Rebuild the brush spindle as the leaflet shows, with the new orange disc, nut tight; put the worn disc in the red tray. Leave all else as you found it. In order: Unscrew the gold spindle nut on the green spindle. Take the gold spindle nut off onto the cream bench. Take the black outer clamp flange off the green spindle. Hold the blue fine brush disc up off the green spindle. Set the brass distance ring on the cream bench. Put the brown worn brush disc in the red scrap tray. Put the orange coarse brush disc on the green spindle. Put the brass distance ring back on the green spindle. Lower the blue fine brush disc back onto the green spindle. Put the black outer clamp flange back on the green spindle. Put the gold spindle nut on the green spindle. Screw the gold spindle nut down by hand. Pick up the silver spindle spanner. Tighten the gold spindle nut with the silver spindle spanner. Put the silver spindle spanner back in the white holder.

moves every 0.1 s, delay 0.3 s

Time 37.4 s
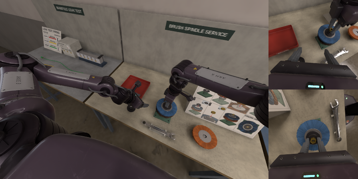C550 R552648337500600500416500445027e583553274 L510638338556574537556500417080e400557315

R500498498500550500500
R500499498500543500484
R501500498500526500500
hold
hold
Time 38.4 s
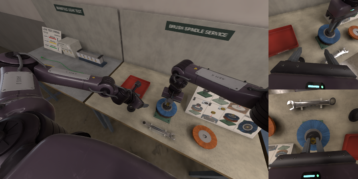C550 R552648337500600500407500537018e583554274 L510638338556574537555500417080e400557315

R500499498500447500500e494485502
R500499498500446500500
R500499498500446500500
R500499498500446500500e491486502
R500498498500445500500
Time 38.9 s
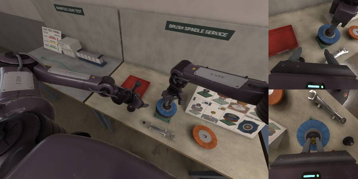C550 R552647338500600500409500459018e580547275 L510637338556574537556500417080e400557315

R500498498500446500500e494492501
R500498498500446500500e497499501
R500498498500446500500
R500498498500445500500e496498501
R500498498500445500500e499503501
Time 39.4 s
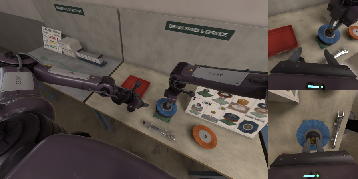C550 R552647337500600500488500401018e578542275 L510637338556574537556500417080e400557315

R500498498500446501500e500504501
R500498498500446501500e499502501
R500498497500446500500e497500501
R500498497500446500500e498502501
R500498497500446500500e498501501
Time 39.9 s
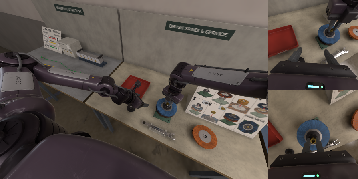C550 R552647337500600500585500448018e577541275 L510638338556574537555500417080e400557315

R500497497500446500500e497502502
R500497497500446500500e498501501
R500497497500445500500e496501502
R501497497500445500500e497502502
R501497497500446500500e497502502
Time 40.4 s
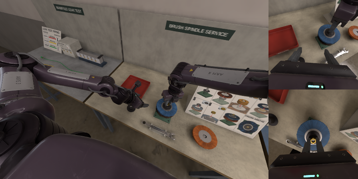C550 R552647337500600500593500537018e577541275 L510637338556574537556500417080e400557314

R501499498500446500500e497503502
R501499499500447500500e496502502
R501499499500456500500e496502502
R500499499500467500500
R500499498500482500500
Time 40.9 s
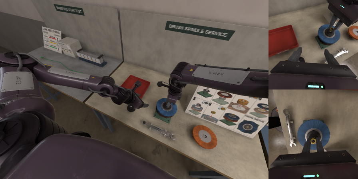C550 R552647337500600500516500599018e577540275 L511638338556574537556500417080e400557315

hold
hold
hold
R501498499500502500500
R501496499500505500500
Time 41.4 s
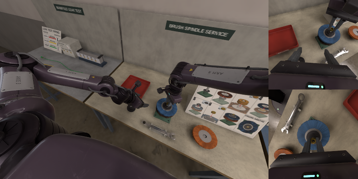C550 R552646337500600500476500597018e577539275 L511637338556574537556500417080e400557315

R501493498500510500500
R502490497500514500500
R506491494500516500500
R513494490500518500500 L502499498
R519498485500518501500 L508500498
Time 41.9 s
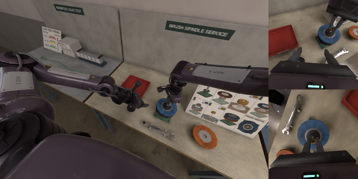C550 R552644337500600500487500599018e578538275 L511637338556574537555500417080e400557315

R524501482500518501500 L517502498500501500500
R527503480500519500500 L532504497
R528504480500519500500 L544505496499502501500
R528504480500519500500 L551506496
R528504480500519500500 L553506496500502501500e559503523
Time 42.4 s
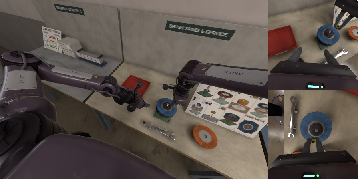C550 R563643330500600500524500597018e590538269 L518638338556574537555500416080e408557321

R524506481500519500500 L549507496500502501500
R520509483500519500500 L543507497500502500500
R514513488500518500500 L533510498
R509517492500518499500 L523513500500501500500
R505521495500519499500 L513515502
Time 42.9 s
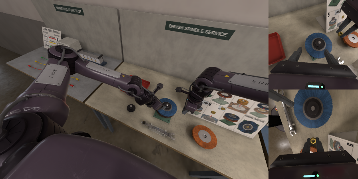C550 R575646321499600500555500584018e601541259 L542643337556576534552500415080e436560331

R503523497500519500500 L507515503
R502523498500519500500 L503511502
R502523497500519500500 L502507500
R502523497501518500500
R503523496501518500500 L499500499
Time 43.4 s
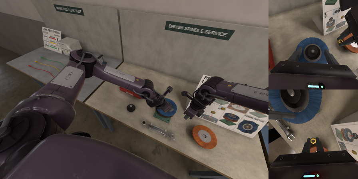C550 R580659318500600499583501556018e603550259 L553651338556576533551500414080e445565331

R502523497500519500500
R502522497500519500500
R501520498500518499500
R501517498500518499500
R500513498501518500500
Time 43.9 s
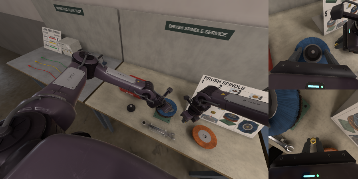C550 R581671317499600500596501527018e603561259 L553652338556576533551500414080e445566332

R500509498501517500500
R500506499500512500500
R499503499500507500500
hold
R500500499500501500500
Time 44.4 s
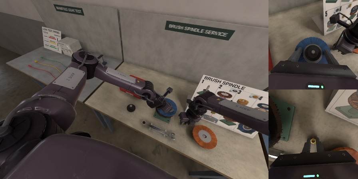C550 R582679317500600500600500493018e602567259 L553652338556576533551500414080e445566332

hold
hold
hold
hold
hold
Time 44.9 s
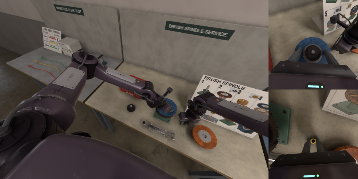C550 R582680317500600500599500490018e602568259 L553652338556576533551500414080e445566332

R498499499 L499500499
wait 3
R500500499500500500515 L499499499500500500465
hold
hold
L500499500
hold
R499498498
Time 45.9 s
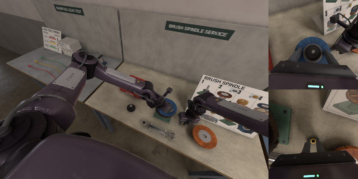C550 R582680317500600500599500490033e602568259 L553652338556576533551500414073e445566332

R499494498500501500500
R500489499500503500500
R500482499501505500500 L499496499
R499477499501507499488 L499491499
R497476498503509499500 L499484499
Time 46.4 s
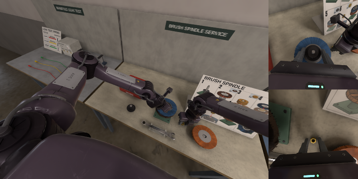C550 R582678317500600500599500488033e603567258 L553652339556576533551500414056e445566332

R495478496505509498500 L498480499
R494483495508510497500 L493480502
R493487495511511497500 L486482507
R492489494513512498500e511496484 L476489514500499500500e478489499
R492490494513512498500 L467495519
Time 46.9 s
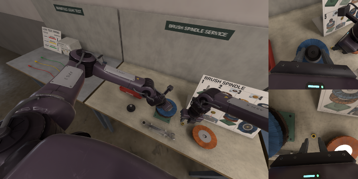C550 R580666316503600508596499472021e608562252 L551644339556576533551500414056e442562332

R491490494514511499500 L460500523500498500500
R491490495514511500500 L457503525
R492490494514511502500 L461510522500499500500
R492490494515511503500 L469517517500498500500
R493490494515511503500 L480528511
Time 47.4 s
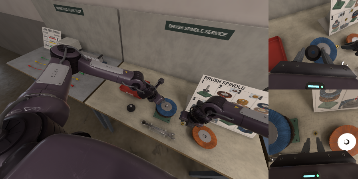C550 R576661313509595529588505454021e615561242 L536642349555576534553500415056e425558329

R493491494515510504500 L490538505501499500500e506514501
R493491495515509505500 L498544500
R492492495515508506500 L502544498
R491493495515508507500 L502539497500499500500
R490493497515507507500 L501532497
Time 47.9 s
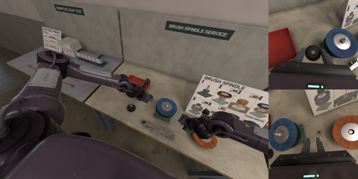C550 R572656311512584552576526441021e620564230 L524657356555576535554500416056e422565327

R490495499515506507500 L500523497
R490497500515506508500 L500516498
R490498502515506509500e497519496 L500510499
R491499503515505509500e495525497 L499505500
R491500503515504509500e493527499 L499501499
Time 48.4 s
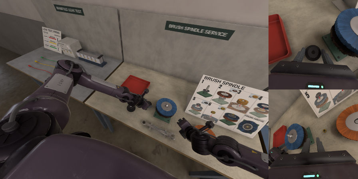C550 R567653310510567573561554442021e621568222 L525676355554576536555500417056e428574327

R490500503515504510500e491528500
R490499503515503510500e490528499
R491499503515503510500
R491500504515502511500 L500499499
R491501504515501512500
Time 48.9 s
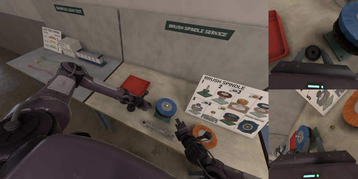C550 R562654312507550586546575453021e617583220 L525678356554576536555500417056e428575327

R491501503514501512500
R491501503513500513500
R490501504513499513500e487521499
R491501504513499513500e485523497
R492502504512499513500
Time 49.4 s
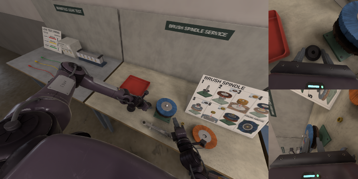C550 R558654314501526597527593475021e611594222 L525678356554576536555500417056e429575327

R492502504511498512500
R494501503509498509500
R496500501505499506500
Re497504498
R499499499501500500500
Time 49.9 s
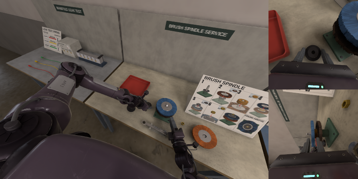C550 R553655317494502600502600498021e604604222 L525678356554576536555500417056e429575327

hold
R500500499
hold
L500499499500500500523
R499499501
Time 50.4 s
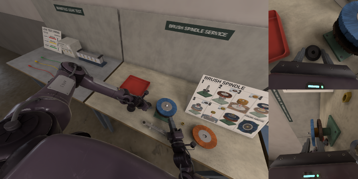C550 R553655317494500600500600500021e603605221 L525678356554576536555500417056e429575327

R499499504
R500499509 L499499499
R500499513
R499499514
R499500514
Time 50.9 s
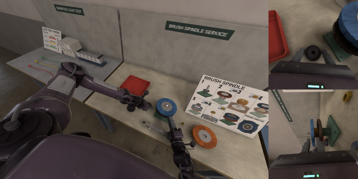C550 R553655319494500600500600500021e602606223 L525678356554576536555500417079e429575328

R499499510
R500499505500499500479
R500499501500499501500
hold
hold
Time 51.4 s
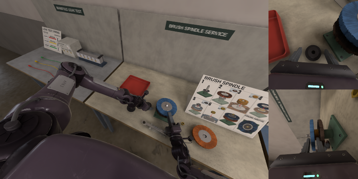C550 R552655326494500600500600500021e601606225 L525678356554576536555500417079e429575327

R499500499
hold
hold
R499497499
R499493499 L500498499500500500495
R500485499 L498492498
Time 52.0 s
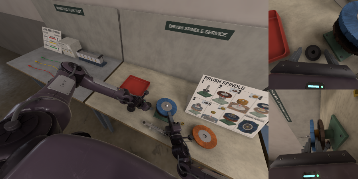C550 R552655327494500600500600500012e601606226 L525678356554576536555500417079e429575327

R500479499 L496483497
R500476498 L493468494501501499500
R502475497e510488500 L492456493e479476498
R508476494502501500500 L491452492e477475496
R516479491502503500500 L494452490500501500500e481477495
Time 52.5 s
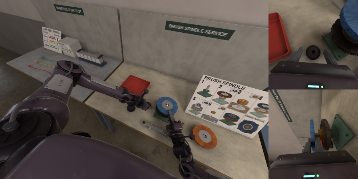C550 R552647326493501600499600499012e605602224 L523668354555575536555500416074e424571327

R525482485501504500500 L504459486500502499500
R533484480501504500500 L516467482
R538486477501504500500 L528477477501501500500
R540486477501505500500e514478475 L538485473501502499500
R541486476501505500500e512477476 L541492473
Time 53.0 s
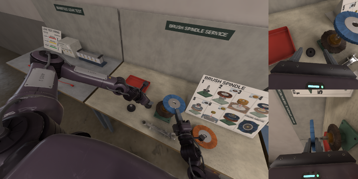C550 R563638320499501600500600499012e613594217 L524648348557575535553499415074e416560325

R540486476501505500500 L538497476500501499500
R540487476501506500500 L531504483
R539486476501506500500 L524510491
R539486477501505499500 L517517498
R539486477502505499500 L511522503
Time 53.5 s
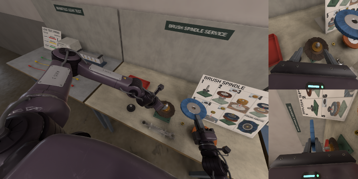C550 R585631308508501600499600499012e618581201 L543644337558574534551500414074e433562331

R537487478501505500500 L508525506
R533488480501505500500 L508522506e517510499
R525490485501504500500 L506516504
R515494491 L503510502
R505496496501501499500
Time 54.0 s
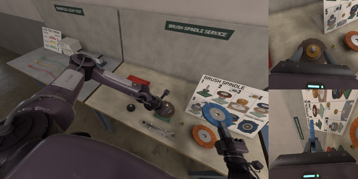C550 R606625296518500598499600500012e619569186 L551656338558574534551500414074e444569332

R500497498
L498499500
hold
hold
hold
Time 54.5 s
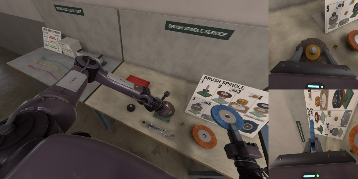C550 R611623293520500598500600500012e619566184 L552659339558574534551500414074e445570331

hold
R498498500
hold
R498498500
hold
hold
L499499499501501500465
hold
L498499499500500500500
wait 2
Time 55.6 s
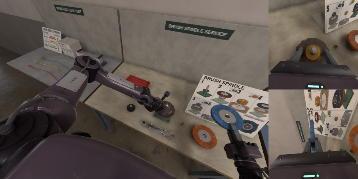C550 R611623294520500598500600500012e619567184 L552659339558573534550500414074e445570331

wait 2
L499499499
L499496499
L499492499
L499485499
L499479499
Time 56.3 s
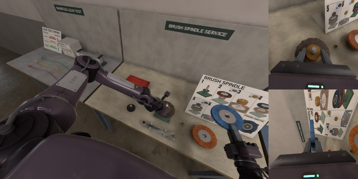C550 R611623294520500598500600500012e619566184 L552659339558574534551500414051e445570331

L499475499
R498498499 L499474499
L498475501
L497477504
L495482513
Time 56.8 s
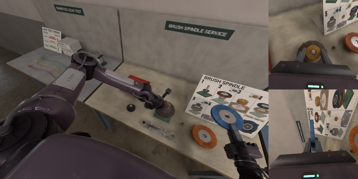C550 R611623293520500598500600500012e619566184 L552650339558574534551500414051e443565332

L492488523500499499500
L489494535
L486498543500499500500e492494499
L485501546500498500500
L486503546
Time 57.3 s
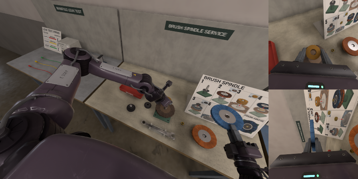C550 R610623294520500598500600500012e618567184 L550641346558574534551500414051e437561332

L486511540501499500500
L488518532501498500500
L492529519
L496537510
L497543503500499499500
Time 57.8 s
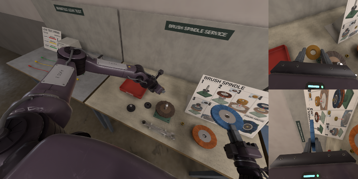C550 R611624293520500598500600500012e619567183 L543647372557574536554500416051e436562331

L498543499
L498538497
L499530498
L498522499501499500500e515512498
L499515498e512508498
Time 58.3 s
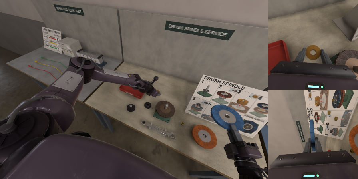C550 R610624293520500598500600500012e619567183 L542667375557574537555499416051e442574330

L499508499
L498505498
hold
hold
hold
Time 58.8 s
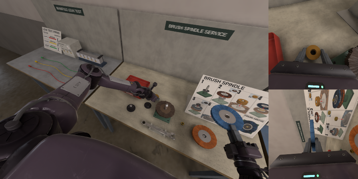C550 R610624293520500598500600500012e618567184 L542678375556573538555500417051e446579329

hold
hold
L499499499500500500521
hold
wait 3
L498499499
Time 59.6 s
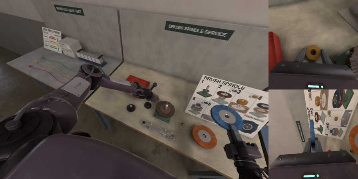C550 R611624293520500598500600500012e619567184 L542678375556573538555500417072e446579329

L496495498499500499500
L494488497499499498500
L491478495499498497500
L488471492498498495460
L486470489497497493460
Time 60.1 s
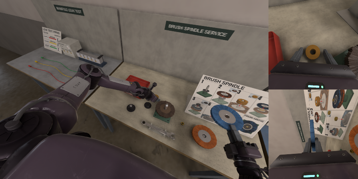C550 R610624293520500598500600500012e618567184 L541675374557573537556499417072e443578329

L487472486497496491460
L488478482496495489500
L489482480494494487500
L489486479493494486464
L489487479492495486500
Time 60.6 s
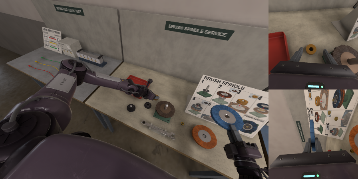C550 R611624293520500598500600500012e619567184 L535661367564566538560486422060e428572328

L488488478492495486500
L489487478492495485500
L489488478491496485500
L489488478490497486500
L489489478490497486500e485500491
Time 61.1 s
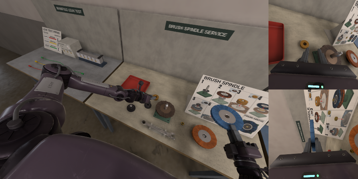C550 R611624294520500598500600500012e619567184 L529653355578552536560456434024e414574322

L489489478489497486500
L490489479489498486500
L491490480489499486500
L493494482488499486500
L495498485488499487500
